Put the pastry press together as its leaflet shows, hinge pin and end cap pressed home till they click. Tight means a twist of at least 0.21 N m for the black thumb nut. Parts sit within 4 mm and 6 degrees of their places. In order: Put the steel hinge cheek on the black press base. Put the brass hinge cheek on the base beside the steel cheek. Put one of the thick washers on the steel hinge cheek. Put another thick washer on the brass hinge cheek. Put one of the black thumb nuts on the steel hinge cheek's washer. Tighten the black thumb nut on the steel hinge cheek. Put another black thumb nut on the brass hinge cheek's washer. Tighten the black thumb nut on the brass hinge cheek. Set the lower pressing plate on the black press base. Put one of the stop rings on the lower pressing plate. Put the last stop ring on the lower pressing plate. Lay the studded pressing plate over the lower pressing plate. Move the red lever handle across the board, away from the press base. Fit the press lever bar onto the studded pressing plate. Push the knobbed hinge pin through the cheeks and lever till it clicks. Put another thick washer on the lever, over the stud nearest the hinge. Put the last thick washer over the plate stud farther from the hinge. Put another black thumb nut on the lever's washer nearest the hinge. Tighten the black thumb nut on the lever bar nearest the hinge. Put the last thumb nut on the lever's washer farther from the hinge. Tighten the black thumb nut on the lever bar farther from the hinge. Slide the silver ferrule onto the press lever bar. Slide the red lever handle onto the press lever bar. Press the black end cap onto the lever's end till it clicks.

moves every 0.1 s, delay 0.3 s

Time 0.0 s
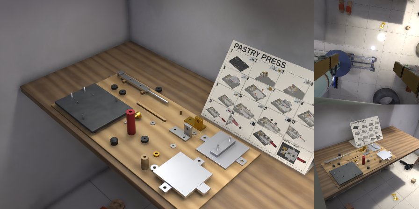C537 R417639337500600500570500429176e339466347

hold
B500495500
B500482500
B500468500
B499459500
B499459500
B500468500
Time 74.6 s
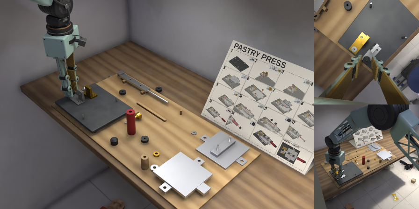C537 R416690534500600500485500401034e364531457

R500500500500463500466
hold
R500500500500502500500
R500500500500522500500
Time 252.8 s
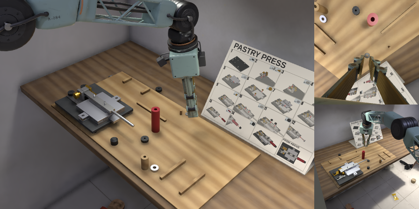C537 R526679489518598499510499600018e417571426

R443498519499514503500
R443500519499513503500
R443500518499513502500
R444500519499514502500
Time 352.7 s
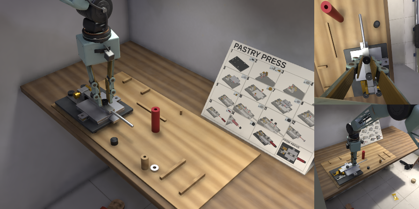C537 R452682507500600500408500461026e383529439

R500501500500534500510
R500501500500515500507
R500501500500494500500
R500500500500475500500
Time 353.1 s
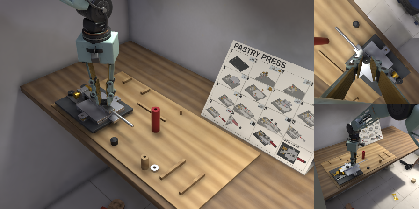C537 R452682507500600501402500521026e383528439

R500500500500464500500
R500499500500460499500
R500500500500459499500
R499500500500459500500
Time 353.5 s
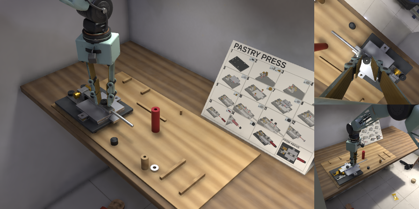C537 R452682507500600500402500519034e383529439

R500500500500460500500
R501500500500460500500
R500500500500460500500
R500500500500460500500
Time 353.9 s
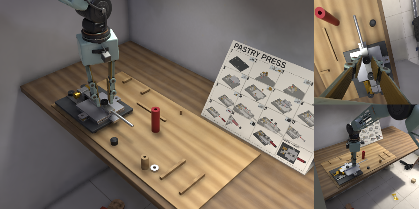C537 R451682506500600501409501458034e383528439

R500500500500460500500
R500500500500460500500
R500500500500460499500
R500500500500460499500
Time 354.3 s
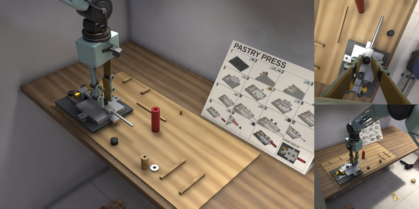C537 R452682507500600501450501413034e383528439

R500499500500460500500
R500500500499460500500
R500500500500460500500
R500500500500460500500
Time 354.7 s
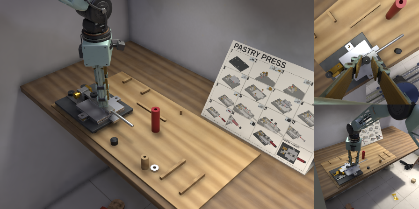C537 R452682506500600501510501400034e383528439

R500500500500460500500
R500501501500460500500
R500500500500460499500
R500500499500460499500
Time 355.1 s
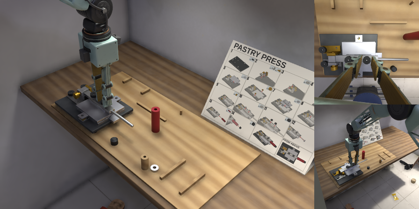C537 R452682506500600501565501424034e383528439

R499500500500460500500
R500500500500460500500
R500500500500460500500
R500499500500460500500
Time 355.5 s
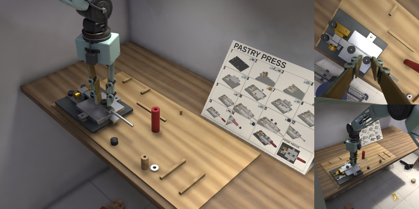C537 R452682506500600501597500476034e383528439

R501501500500460500500
R500501500500460500500
R500500500500460500500
R500500500500460499500
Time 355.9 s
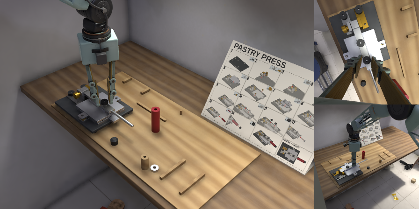C537 R452682507500600501593500537034e383529439

R500500500500459499500
R500500500500460500500
R500500500500460500500
R500500500500460500500
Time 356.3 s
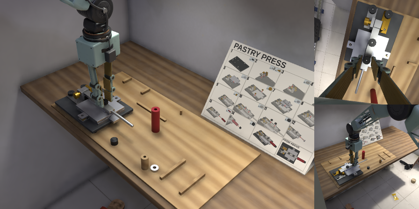C537 R452682507500600500554500584034e383529439

R500499500500460500500
R500500500500464500467
R500500500500479500500
R500500500500493500500
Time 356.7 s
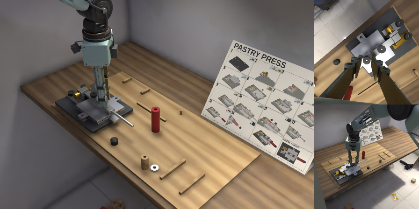C537 R452682506500600500503500600034e383529439

hold
hold
hold
hold
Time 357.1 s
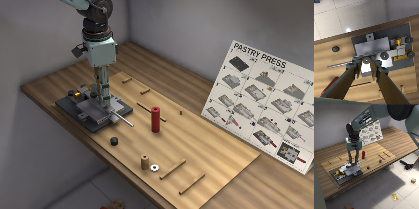C537 R452682507500600500461500592027e383529439

hold
R500500500500517500500
R500500500500535500500
R500500500500541500500
R500500500500541500500
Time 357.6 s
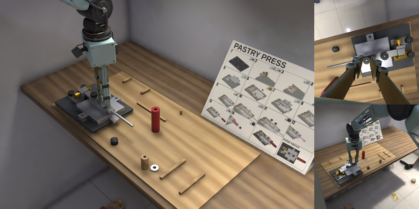C537 R452682507500600500462500592026e383529439

R500500500500541500500
R500500500500541500500
R500500500501540500500
R500500500501540500500
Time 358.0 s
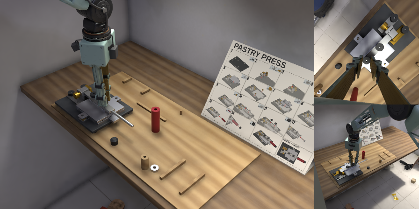C537 R452682507500600500518500598026e383529439

R500500500500541500500
R500500500500541500500
R500500500501540500500
R500500500501540500500
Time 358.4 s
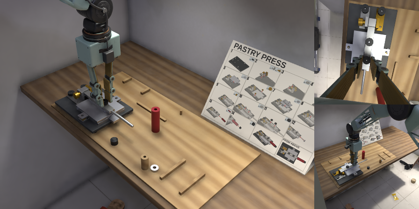C537 R452682507500600500577500563026e383529439

R500500500500540500500
R500500500500539500500
R500500500500539500500
R500500500500540500500
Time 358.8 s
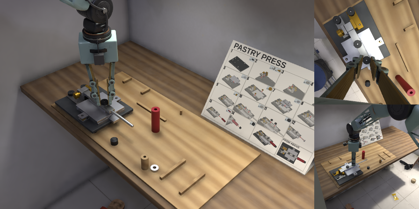C537 R452682506500600501599500514026e384529439

R500500500500540500500
R500500500500539500500
R500500500500539500500
R500500500500539500500
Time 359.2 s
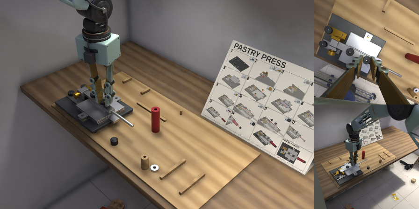C537 R452682507500600500586500448026e383529439

R500500500500539500500
R500500500500539500500
R500500500500539500500
R500500500500540500500
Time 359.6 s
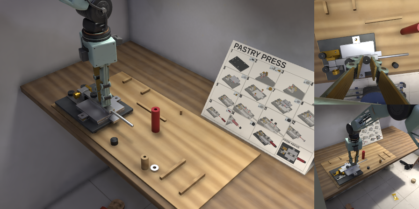C537 R452682507500600500541500409026e383529439

R500500500500540500500
R500500500501540500500
R500500500501539500500
R500500500500540500500
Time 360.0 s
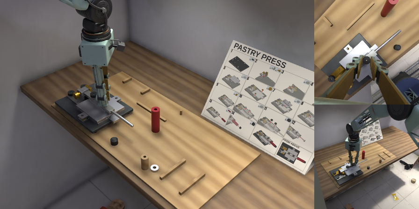C537 R452682507500600500482500402026e383529439

R500500500500540500500
R500500500500540500500
R500500500501541500500
R500500500501541500500
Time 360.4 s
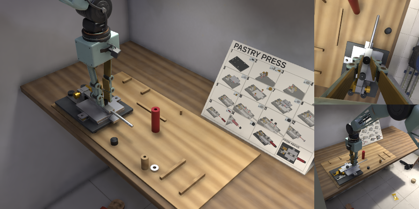C537 R451682507500600500430500428025e383529439

R500500500500542500500
R500500500500542501500
R500500500500531501500
R501500500500514500500
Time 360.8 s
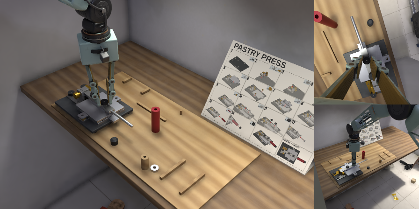C537 R452682506501600501402501479027e383528439

hold
hold
R501500500500511500500
R500500500500521500500
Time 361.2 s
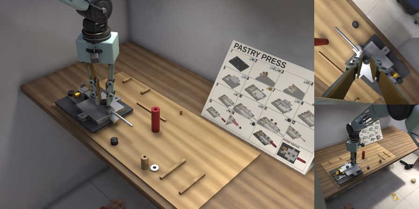C537 R451682506500600500401500515026e383529439

R500500500500525500500
R500500500500523500500
R501500500500516500500
R501500500500507500500
